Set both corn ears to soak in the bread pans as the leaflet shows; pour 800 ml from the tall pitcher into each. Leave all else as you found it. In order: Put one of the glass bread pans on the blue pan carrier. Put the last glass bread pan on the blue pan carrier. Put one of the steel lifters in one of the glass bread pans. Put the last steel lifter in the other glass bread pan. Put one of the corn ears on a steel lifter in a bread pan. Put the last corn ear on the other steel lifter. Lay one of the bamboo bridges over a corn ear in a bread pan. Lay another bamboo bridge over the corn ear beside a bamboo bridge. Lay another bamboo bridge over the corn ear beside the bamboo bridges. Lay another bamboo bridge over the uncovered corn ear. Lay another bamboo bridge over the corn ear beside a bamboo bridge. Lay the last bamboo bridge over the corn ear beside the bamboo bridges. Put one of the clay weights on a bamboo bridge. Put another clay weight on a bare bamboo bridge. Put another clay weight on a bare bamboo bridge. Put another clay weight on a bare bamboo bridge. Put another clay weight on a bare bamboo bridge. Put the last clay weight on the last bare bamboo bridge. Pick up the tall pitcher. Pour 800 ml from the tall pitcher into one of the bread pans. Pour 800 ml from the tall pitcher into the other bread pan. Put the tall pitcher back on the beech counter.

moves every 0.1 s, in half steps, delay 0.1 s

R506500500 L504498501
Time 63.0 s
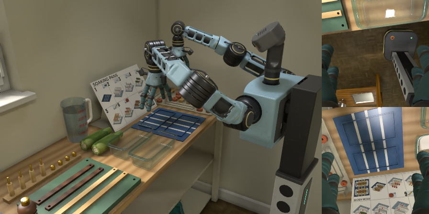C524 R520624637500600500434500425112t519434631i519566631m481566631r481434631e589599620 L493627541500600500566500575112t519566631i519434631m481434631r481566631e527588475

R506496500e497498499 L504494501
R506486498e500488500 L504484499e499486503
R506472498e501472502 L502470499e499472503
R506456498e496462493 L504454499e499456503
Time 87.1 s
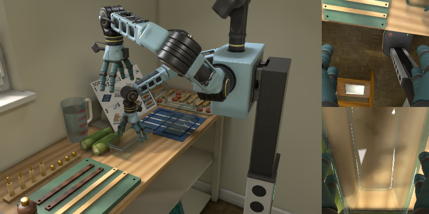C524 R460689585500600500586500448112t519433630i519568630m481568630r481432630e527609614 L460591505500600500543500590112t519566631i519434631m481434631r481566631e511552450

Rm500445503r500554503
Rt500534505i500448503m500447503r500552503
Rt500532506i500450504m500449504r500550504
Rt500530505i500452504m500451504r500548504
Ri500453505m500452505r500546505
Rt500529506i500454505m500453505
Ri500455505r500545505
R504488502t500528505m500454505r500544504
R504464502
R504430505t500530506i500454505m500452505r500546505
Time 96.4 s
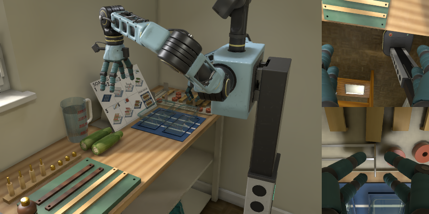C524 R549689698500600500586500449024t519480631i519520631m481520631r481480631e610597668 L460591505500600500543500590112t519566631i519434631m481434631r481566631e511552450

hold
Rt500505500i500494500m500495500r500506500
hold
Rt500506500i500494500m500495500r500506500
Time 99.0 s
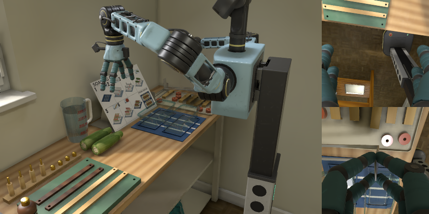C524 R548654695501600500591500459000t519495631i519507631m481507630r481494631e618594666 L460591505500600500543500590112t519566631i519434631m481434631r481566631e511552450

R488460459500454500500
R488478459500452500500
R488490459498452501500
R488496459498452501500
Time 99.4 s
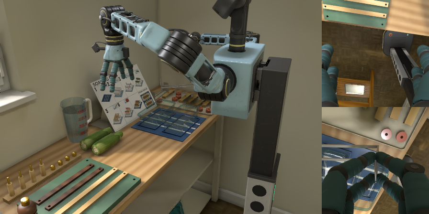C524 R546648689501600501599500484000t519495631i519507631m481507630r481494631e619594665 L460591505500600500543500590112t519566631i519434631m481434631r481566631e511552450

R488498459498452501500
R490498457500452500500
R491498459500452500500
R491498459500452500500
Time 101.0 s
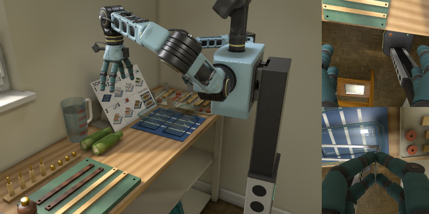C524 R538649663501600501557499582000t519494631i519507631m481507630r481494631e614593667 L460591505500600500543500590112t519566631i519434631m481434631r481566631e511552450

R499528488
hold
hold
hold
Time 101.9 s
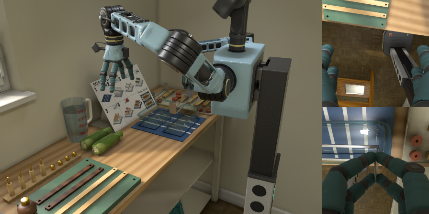C524 R537656661501600500551500586000t519494631i519507631m481507630r481494631e613594668 L460591505500600500543500590112t519566631i519434631m481434631r481566631e511552450

R506590501
R504590499
R504584499
R504576499
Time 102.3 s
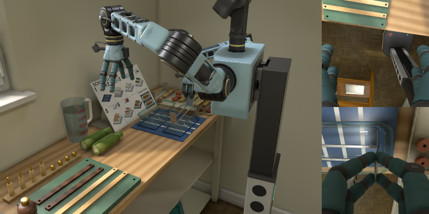C524 R538671662501600500551500586000t519494631i519507631m481507630r481494631e611596668 L460591505500600500543500590112t519566631i519434631m481434631r481566631e511552450

R503562500504500499500
R502548499508500497500
R500534497517500492500
R501524494521500488500
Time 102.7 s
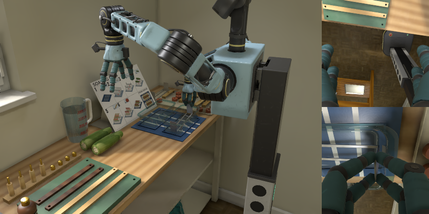C524 R538683662502600501551498586000t519494631i519507631m481507630r481494631e608599669 L460591505500600500543500590112t519566631i519434631m481434631r481566631e511552450

R501520494527500486500
R499516496527500486500
R499514496525500486500
R499510496521500488500e451506503
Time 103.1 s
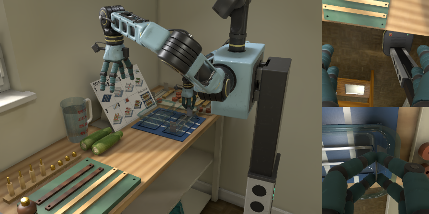C524 R538687662509598515550483585000t519495630i519507631m481507631r481495631e601601670 L460591505500600500543500590112t519566631i519434631m481434631r481566631e511552450

R500508497515500490500e463506501
hold
Rt499524485m500463470r500535471
hold
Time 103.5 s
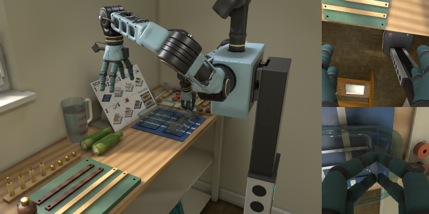C524 R538688661515596524549472582000t519495630i519507631m481508631r481495630e595602670 L460591505500600500543500590112t519566631i519434631m481434631r481566631e511552450

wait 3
R503500500502500499500
Rt500523486m500462469r500535473
hold
hold
Rt500512494i500477487m500478487r500520489
Rt499500500i500501500m500500499r500500499
Rt500498500i500502500m500502500r500498500
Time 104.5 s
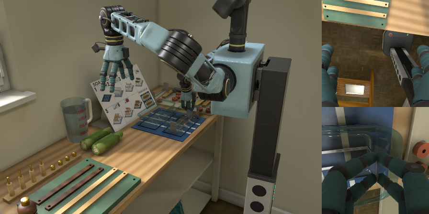C524 R538689662515596525549471582000t519495630i519508632m481508631r481495630e595603670 L460591505500600500543500590112t519566631i519434631m481434631r481566631e511552450

Rt500496500i500504500m500504500r500496500
Rt500493500i500506499m500505500r500493500
Rt500492501m500506500r500492501
Rt500495501i500505499m500506500
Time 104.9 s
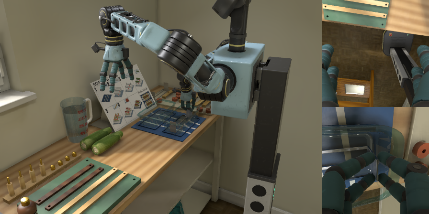C524 R538689661515596525549471582004t518491630i519511632m481511631r481491630e595603670 L460591505500600500543500590112t519566631i519434631m481434631r481566631e511552450

Ri500504499r500497500
R502494499m500504500r500499500
R500482497
R500464497i500502501
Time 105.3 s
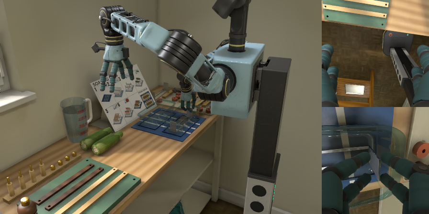C524 R538688661515596525549471582013t518486631i519515630m481515631r481486631e595603670 L460591505500600500543500590112t519566631i519434631m481434631r481566631e511552450

R502448499498500501500i500499501m500501500
R511444517497506505500i500498501m500498500
R524452547493514508500m500497500
R538466577490524513500t500499500i500499500m500498500r500499500
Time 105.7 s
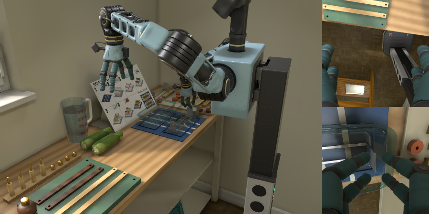C524 R538681662515596524550472582014t518486631i519516631m481517631r481486631e598600670 L460591505500600500543500590112t519566631i519434631m481434631r481566631e511552450

R550480600487530515500
R556488611485534517500
R558492617485536517500
R558494620485538517500t500499500i500501500m500501500r500499500
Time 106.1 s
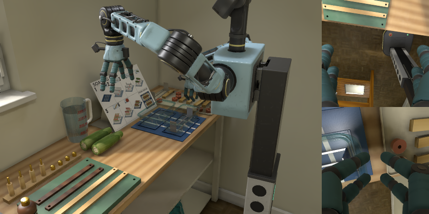C524 R545677676510598515564482575014t518485631i519515631m481515631r481485631e611597668 L460591505500600500543500590112t519566631i519434631m481434631r481566631e511552450

R558494617484538515500
R553494606485534514500
R543494588489528511500
R532496561493520508500
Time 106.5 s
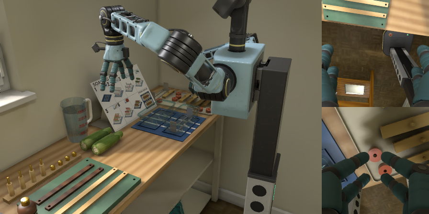C524 R554676696503600504580495560015t518484631i519516631m481516631r481484631e618595666 L460591505500600500543500590112t519566631i519434631m481434631r481566631e511552450

R519496534
hold
hold
hold
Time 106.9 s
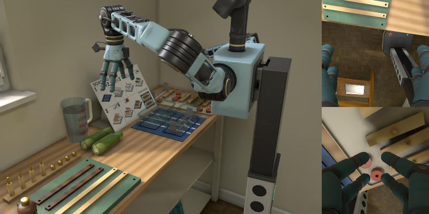C524 R558676704500600500585500553016t518484631i519516631m481516631r481484631e619595665 L460591506500600500543500590112t519566631i519434631m481434631r481566631e511552450

hold
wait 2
R500498497
R499498496
hold
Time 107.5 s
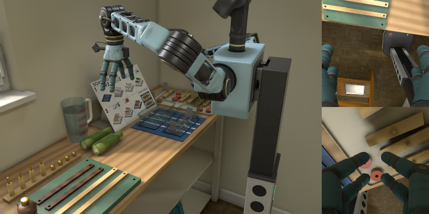C524 R558676704500600500585500553016t518484631i519516631m481516631r481484631e619595665 L460591506500600500543500590112t519566631i519434631m481434631r481566631e511552450

hold
hold
B500499501
B499495508
B498488520
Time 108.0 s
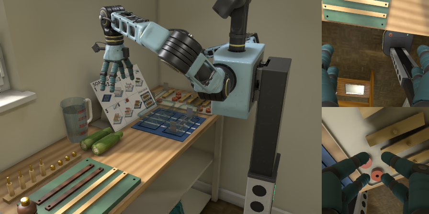C524 R557676704500600500585500553016t518484631i519516631m481516631r481484631e619595665 L460591505500600500543500590112t519566631i519434631m481434631r481566631e511552450

B497479535
B496471548
B496464559
R505502504 B496460566
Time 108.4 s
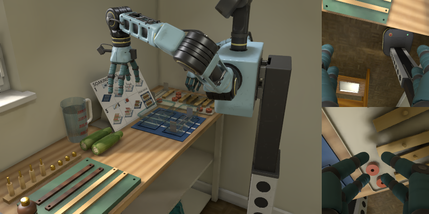C524 R546675707500600501579500561016t518484631i519516631m481516631r481484631e611595675 L468591500500600500533500594112t519566631i519434631m481434631r481566631e525552450

B496457570
B496457571
B496458570
B496461565
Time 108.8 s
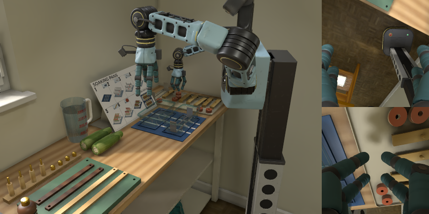C524 R521676713500600500564500577016t518484631i519516631m481516631r481484631e591595695 L489591494500600500513500599112t519566631i519434631m481434631r481566631e553552457

B496466556
B496473545
B497481533
B499489518
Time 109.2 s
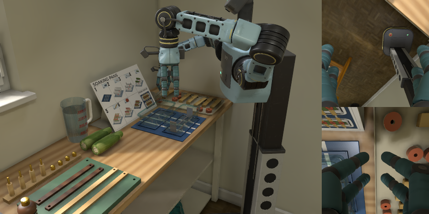C524 R500676713500600500550500587016t518484631i519516631m481516631r481484631e572595707 L506591492500600500496500600112t519566631i519434631m481434631r481566631e576552466

hold
hold
hold
hold
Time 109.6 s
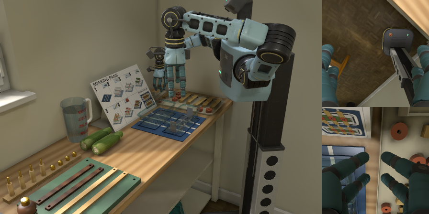C524 R496676712500600500547500588016t518484631i519516631m481516631r481484631e568595709 L509591491500600500492500600112t519566631i519434631m481434631r481566631e580552468

hold
hold
hold
hold
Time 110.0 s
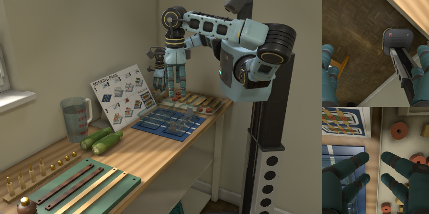C524 R496676712500600500547500588016t518484631i519516631m481516631r481484631e568595709 L509591491500600500493500600112t519566631i519434631m481434631r481566631e580552468

hold
hold
hold
hold
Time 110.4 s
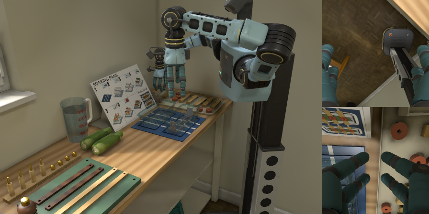C524 R496676712500600500547500588016t518484631i519516631m481516631r481484631e568595709 L509591491500600500492500600112t519566631i519434631m481434631r481566631e580552468

E493499
E472493
E441485
E407476
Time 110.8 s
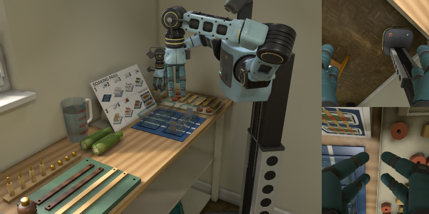C524 R496676712500600500547500588016t518484631i519516631m481516631r481484631e568595709 L509591491500600500492500600112t519566631i519434631m481434631r481566631e580552468

E381469
E369466
E372467
E391471
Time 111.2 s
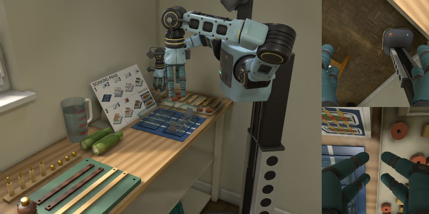C524 R496676712500600500547500588016t518484631i519516631m481516631r481484631e568595709 L509591491500600500492500600112t519566631i519434631m481434631r481566631e580552468

E422480
hold
hold
hold
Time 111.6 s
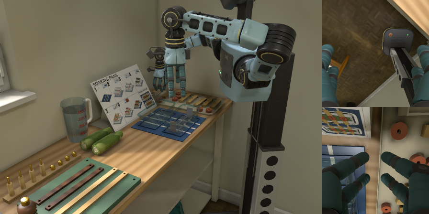C524 R496676712500600500547500588016t518484631i519516631m481516631r481484631e568595709 L509591491500600500492500600112t519566631i519434631m481434631r481566631e580552468

hold
hold
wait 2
R503474499
R500454504
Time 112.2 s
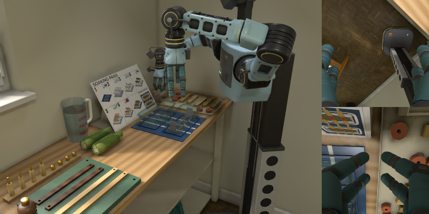C524 R496676712500600500547500588016t518484631i519516631m481516631r481484631e568595709 L509591491500600500492500600112t519566631i519434631m481434631r481566631e580552468

R486446529
R471454559
R454470589
R442490605500498500500
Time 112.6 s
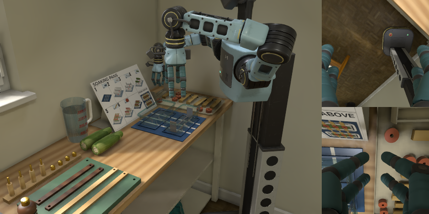C524 R493668718500600500547500588016t518484631i519516631m481516631r481484631e568594709 L509591491500600500492500600112t519566631i519434631m481434631r481566631e580552468

R446528598
R459562580
R476578551
R491576525
